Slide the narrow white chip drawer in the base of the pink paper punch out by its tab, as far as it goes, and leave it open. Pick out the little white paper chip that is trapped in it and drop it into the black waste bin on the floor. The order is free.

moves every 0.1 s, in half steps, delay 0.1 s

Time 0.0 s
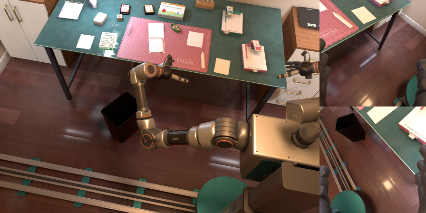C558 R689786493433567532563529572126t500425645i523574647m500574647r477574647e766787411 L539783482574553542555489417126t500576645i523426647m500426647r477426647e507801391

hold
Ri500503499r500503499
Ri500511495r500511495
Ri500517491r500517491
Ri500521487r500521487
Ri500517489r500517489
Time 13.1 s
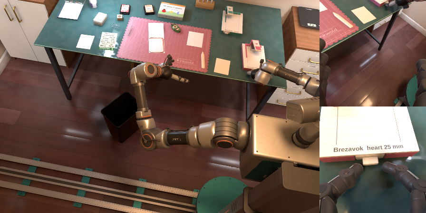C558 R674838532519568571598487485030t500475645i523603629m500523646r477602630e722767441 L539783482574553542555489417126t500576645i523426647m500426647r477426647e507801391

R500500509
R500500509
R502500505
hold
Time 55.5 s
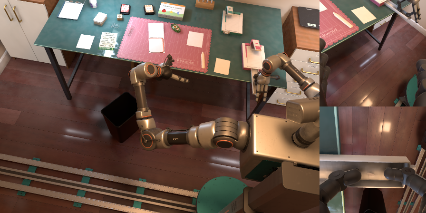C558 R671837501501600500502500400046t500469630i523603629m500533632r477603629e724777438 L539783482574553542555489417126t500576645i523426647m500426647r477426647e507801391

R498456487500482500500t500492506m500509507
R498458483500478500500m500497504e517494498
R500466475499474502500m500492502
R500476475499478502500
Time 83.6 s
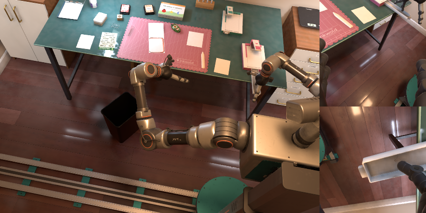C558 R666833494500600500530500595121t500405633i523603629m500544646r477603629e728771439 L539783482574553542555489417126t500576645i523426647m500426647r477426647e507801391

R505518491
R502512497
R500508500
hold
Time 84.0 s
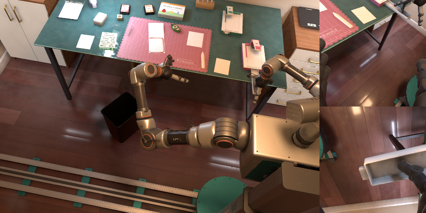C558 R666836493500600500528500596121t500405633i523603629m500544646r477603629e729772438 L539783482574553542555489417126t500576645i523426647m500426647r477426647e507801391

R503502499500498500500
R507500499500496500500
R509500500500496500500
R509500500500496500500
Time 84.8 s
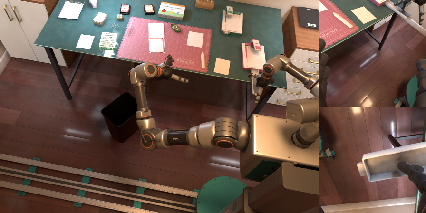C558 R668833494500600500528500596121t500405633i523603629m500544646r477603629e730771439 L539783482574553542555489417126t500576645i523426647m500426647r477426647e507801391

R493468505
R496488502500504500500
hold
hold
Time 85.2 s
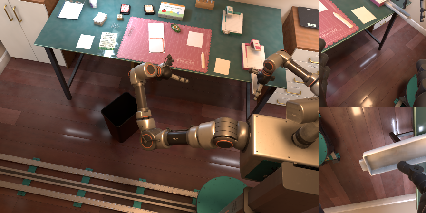C558 R666829494500600500534500594121t500405633i523603629m500544646r477603629e729770439 L539783482574553542555489417126t500576645i523426647m500426647r477426647e507801391

R495514493500494500500
R487526486500488500500
R488528489500486500500
R494524494500488500500
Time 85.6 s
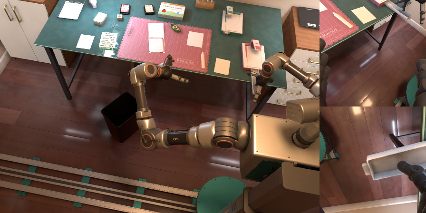C558 R665833492500600500528500596121t500405633i523603629m500544646r477603629e728772439 L539783482574553542555489417126t500576645i523426647m500426647r477426647e507801391

R499520497
R500516500500498500500
R502508501
R504502500
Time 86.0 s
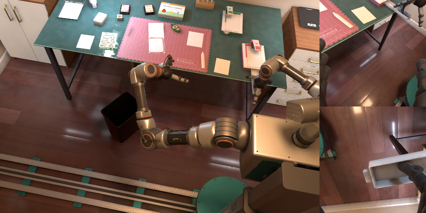C558 R665836492500600500525500597121t500405633i523603629m500544646r477603629e728773438 L539783482574553542555489417126t500576645i523426647m500426647r477426647e507801391

R506500501
R504500500500498500500
R507500499500490500500
R513500498500480500500
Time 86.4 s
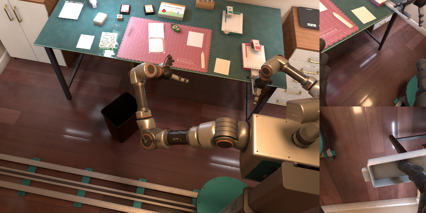C558 R666836492500600500521500598121t500405633i523603629m500544646r477603629e729773438 L539783482574553542555489417126t500576645i523426647m500426647r477426647e507801391

R514500499500476500500
R516500500499476502500
R516500500499476502500
R513500501500476500500
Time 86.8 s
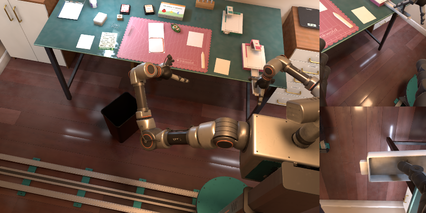C558 R669836492500600500503500600121t500405633i523603629m500544646r477603629e732773437 L539783482574553542555489417126t500576645i523426647m500426647r477426647e507801391

R514500503500476500500
R514500503500476500500
R513500505500476500500
R512500507500476500500
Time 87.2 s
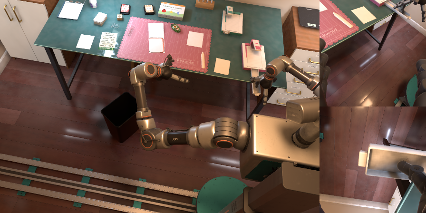C558 R672836493500600500484500599121t500405633i523603629m500544646r477603629e734772437 L539783482574553542555489417126t500576645i523426647m500426647r477426647e507801391

R512500507500476500500
R510500506500478500500
R506496501500486500500
R501488498
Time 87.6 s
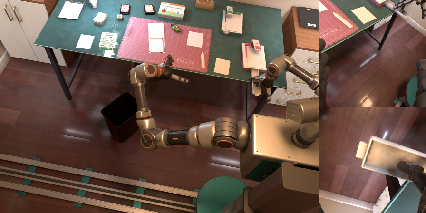C558 R674836494500600500469500595121t500405633i523603629m500544646r477603629e735771437 L539783482574553542555489417126t500576645i523426647m500426647r477426647e507801391

R500474500
R501462503
R502472501
hold
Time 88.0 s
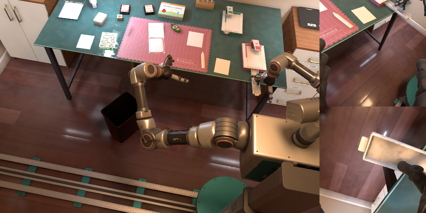C558 R675830494500600500469500595121t500405633i523603629m500544646r477603629e736768438 L539783482574553542555489417126t500576645i523426647m500426647r477426647e507801391

hold
hold
R485494522500514500500t500525512m500494493
R473488544500528500500t500530512m500489485
R468492553500534500500t500529509m500489485
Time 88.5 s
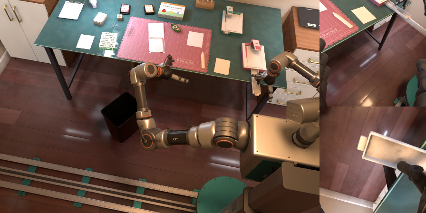C558 R673829497500600500476500597108t500414639i523603629m500540643r477603629e730766440 L539783482574553542555489417126t500576645i523426647m500426647r477426647e507801391

R470500549501542498500t500519503m500490490
R483502530501566498500t500513501m500490497
R495500509503592499500t500511500m500490499
R502500501503604499500t500512500m500488500
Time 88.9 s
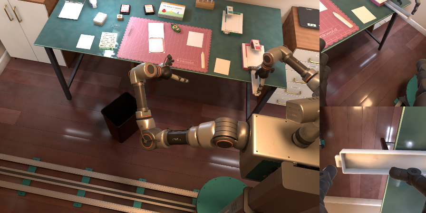C558 R668829505500600499519501598070t500439645i523603629m500526631r477603629e721765442 L539783482574553542555489417126t500576645i523426647m500426647r477426647e507801391

R502500501500606500500t500515499m500495500e499512497
R500500500500606500500t500515495m500495500
R498502499500606500500t500511494
R500500500500606500500t500505497
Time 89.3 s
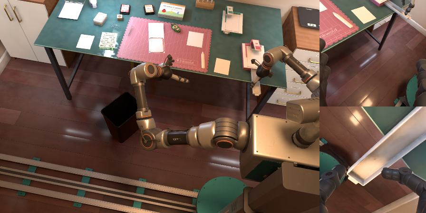C558 R668828505500600500584500554046t500455643i523603629m500518631r477603629e721767441 L539783482574553542555489417126t500576645i523426647m500426647r477426647e507801391

R500500500500606500500t500503496
R500500500501606498500t500506492
R500500500501606498500t500513489
R500500500500606500500t500514491
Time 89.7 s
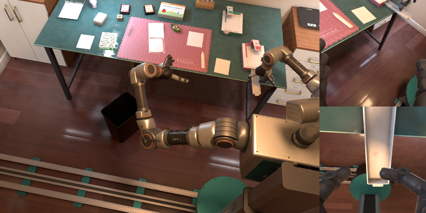C558 R668828505500600500597500475037t500462636i523603629m500517631r477603629e721768441 L539783482574553542555489417126t500576645i523426647m500426647r477426647e507801391

R500500500500606500500t500511495e495514497
R500500500500606500500t500508499
R500500500500606500500t500506500
R500500500500606500500
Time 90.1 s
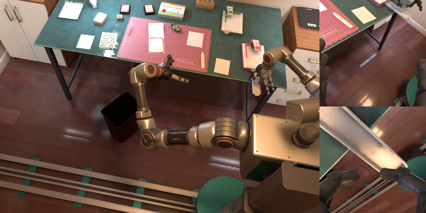C558 R668828505500600500548500412025t500475629i523603629m500517631r477603629e720771441 L539783482574553542555489417126t500576645i523426647m500426647r477426647e507801391

R498500499500598500500t500505500
R500500500500560500500t500505500
R500500500500520500500t500501499m500498499
Rt500503498i500497502m500493497r500498502
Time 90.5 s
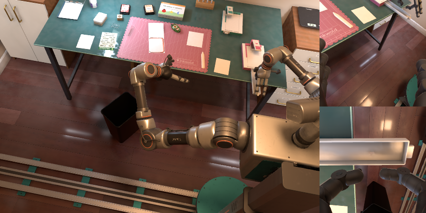C558 R668829505500600500493500400020t500480630i523603629m500517631r477603629e720772440 L539783482574553542555489417126t500576645i523426647m500426647r477426647e507801391

Rt500500499i500499500m500499499r500500499
R500502500t500503499i500498502m500497499r500499501
R503518499t500501501i500502498m500504502r500501499
R507534499r500503497
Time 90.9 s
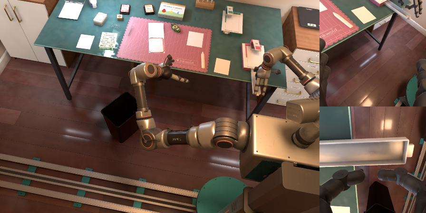C558 R668829505500600500493500400015t500481628i523601630m500513629r477600631e720772440 L539783482574553542555489417126t500576645i523426647m500426647r477426647e507801391

R509540500r500502498
R507540499r500502498
R503532499i500502498r500503497
R501522498r500503497
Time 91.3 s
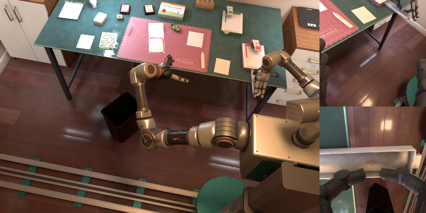C558 R669838505500600500493500400018t500482629i523598633m500517631r477601631e720776439 L539783482574553542555489417126t500576645i523426647m500426647r477426647e507801391

R500518500i500502498
R500514500i500505496
R500508500
hold
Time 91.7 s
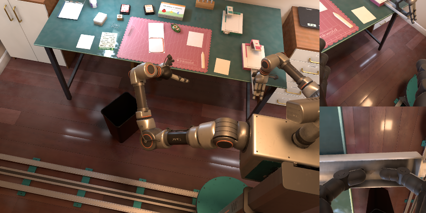C558 R669841505500600500493500400017t500482629i523598633m500517630r477600631e719777439 L539783482574553542555489417126t500576645i523426647m500426647r477426647e507801391

hold
Ri500502498
Rt500503500m500497500r500502498
Rt500505500m500495500
hold
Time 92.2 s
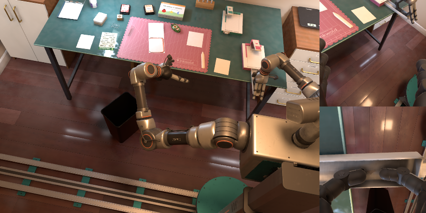C558 R669841505500600500493500400014t500483629i523601631m500515630r477600632e719777439 L539783482574553542555489417126t500576645i523426647m500426647r477426647e507801391

Rm500496500
Rt500503501m500496501
Rm500496501
Rt500503501m500496501
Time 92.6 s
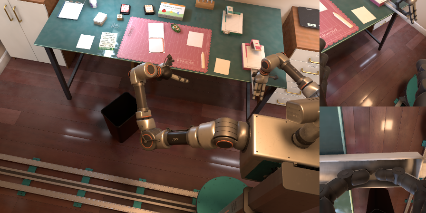C558 R669841505500600500493500400005t500487629i523600631m500510630r477600632e719777439 L539783482574553542555489417126t500576645i523426647m500426647r477426647e507801391

Rt500504500m500495500
Rt500504500
Rt500504500m500500501
Rt500504500
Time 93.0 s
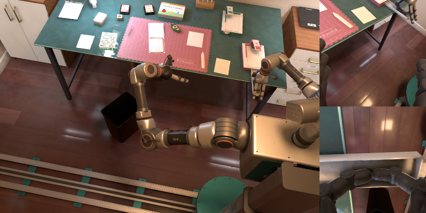C558 R669841505500600500493500400000t500490629i523600631m500507631r477600632e719777439 L539783482574553542555489417126t500576645i523426647m500426647r477426647e507801391

Rt500501499i500502498m500497499
Rt500502498i500499501m500494497r500500499
Ri500497503r500497502
Ri500495504r500496503
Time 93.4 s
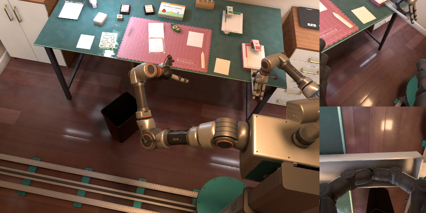C558 R669841505500600500493500400000t500490629i523599632m500507630r477597634e719777439 L539783482574553542555489417126t500576645i523426647m500426647r477426647e507801391

Ri500495504m500494497r500498502
hold
Ri500496503r500501499
hold
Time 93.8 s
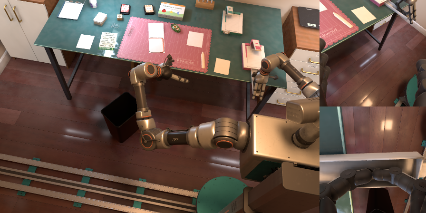C558 R669841505500600500493500400000t500490629i523594636m500507630r477594637e719777439 L539783482574553542555489417126t500576645i523426647m500426647r477426647e507801391

hold
R500502500r500497502
R500500500
R502498501r500496503
R502494501
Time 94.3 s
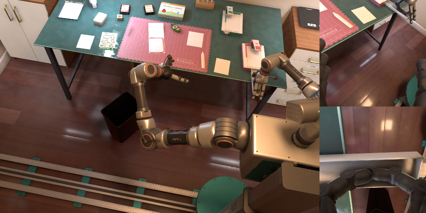C558 R669841505500600500493500400000t500490629i523592638m500507631r477591639e720777439 L539783482574553542555489417126t500576645i523426647m500426647r477426647e507801391

R499492502
R499490502r500500499
R498486499
R498484499
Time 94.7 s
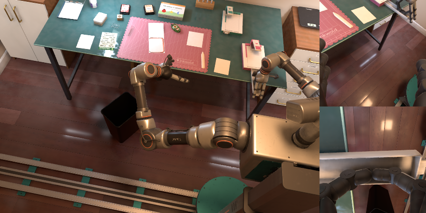C558 R669838505500600500493500400000t500490629i523592638m500507631r477589640e720776439 L539783482574553542555489417126t500576645i523426647m500426647r477426647e507801391

R498484499r500496502
R497484501
R497484501
R497484501
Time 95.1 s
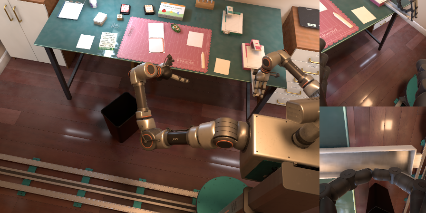C558 R669835505500600500493500400000t500490629i523592638m500507631r477586641e720774439 L539783482574553542555489417126t500576645i523426647m500426647r477426647e507801391

R497486501
R496488500
R496490500
R497492501
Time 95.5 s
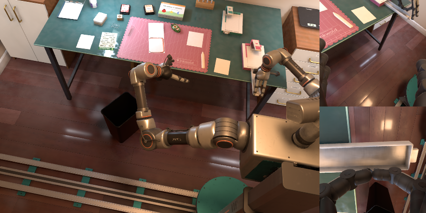C558 R668832505500600500493500400000t500490629i523592638m500507631r477585641e720773440 L539783482574553542555489417126t500576645i523426647m500426647r477426647e507801391

hold
hold
hold
R499500497
R500500496
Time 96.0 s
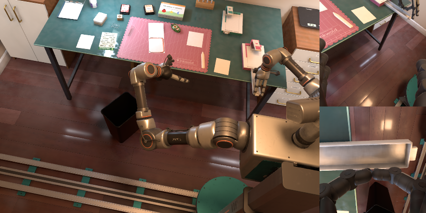C558 R668831505500600500493500400000t500490629i523592638m500507631r477585641e720773440 L539783482574553542555489417126t500576645i523426647m500426647r477426647e507801391

R499500493
R499498490
R501498487
R501498482
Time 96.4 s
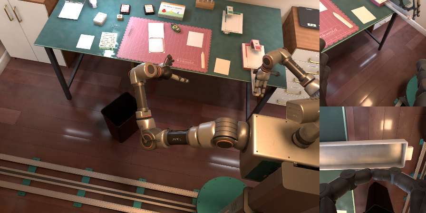C558 R668831503500600500493500400000t500490629i523592638m500507631r477585641e722773439 L539783482574553542555489417126t500576645i523426647m500426647r477426647e507801391

R500498479498500499500
R499496477e511514493
R499496474
R499496474
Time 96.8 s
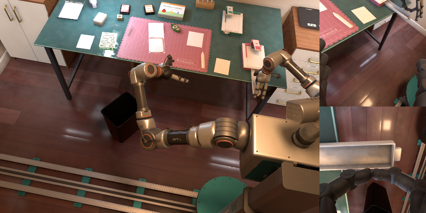C558 R668830498500600500493500400000t500490629i523592638m500507631r477585641e725776438 L539783482574553542555489417126t500576645i523426647m500426647r477426647e507801391

R500496472
R498496471
R498496471
R499496469
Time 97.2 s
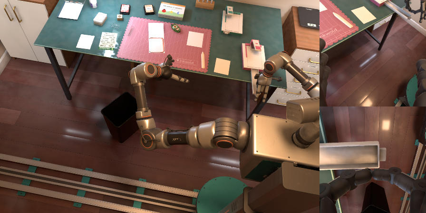C558 R667829491500600500493500400000t500490629i523592638m500507631r477585641e729778436 L539783482574553542555489417126t500576645i523426647m500426647r477426647e507801391

R499496469
R500496472
R499496474
R499498477
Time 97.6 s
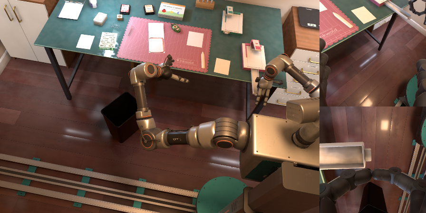C558 R667828485500600500493500400000t500490629i523592638m500507631r477585641e733779435 L539783482574553542555489417126t500576645i523426647m500426647r477426647e507801391

R500498479
R498496483
R497498485
R500500488
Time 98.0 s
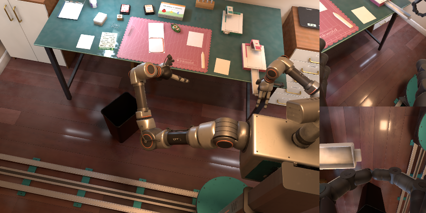C558 R667828481500600500493500400000t500490629i523592638m500507631r477585641e734780434 L539783482574553542555489417126t500576645i523426647m500426647r477426647e507801391

R499500493
R500498496
hold
hold
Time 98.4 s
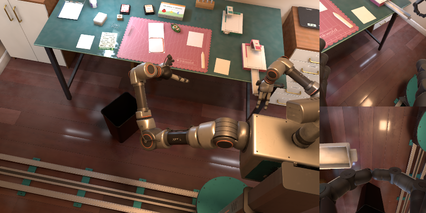C558 R667828480500600500493500400000t500490629i523592638m500507631r477585641e735780434 L539783482574553542555489417126t500576645i523426647m500426647r477426647e507801391

hold
B500501500
B500505500
B500510500
B500516500
B500521500
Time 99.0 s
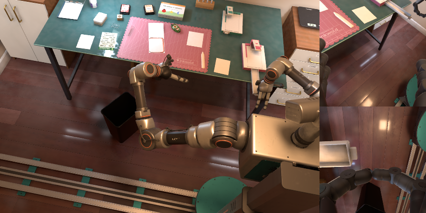C558 R664828480500600500493500400000t500490629i523592638m500507631r477585641e731780434 L537783483574553542555489417126t500576645i523426647m500426647r477426647e503801392

B500526500
B500531500
B500536500
B500540500
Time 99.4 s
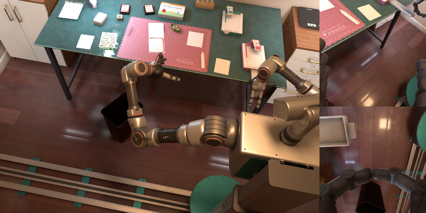C558 R652828482500600500493500400000t500490629i523592638m500507631r477585641e718780437 L524783485574553542555489417126t500576645i523426647m500426647r477426647e490801394

B500545501
B500549501
B500553500
B500556500
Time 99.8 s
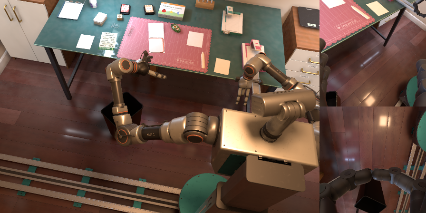C558 R631828486500600500493500400000t500490629i523592638m500507631r477585641e696780441 L504783488574553542555489417126t500576645i523426647m500426647r477426647e469801398

B500559500
B500562500
B500565500
B501567501
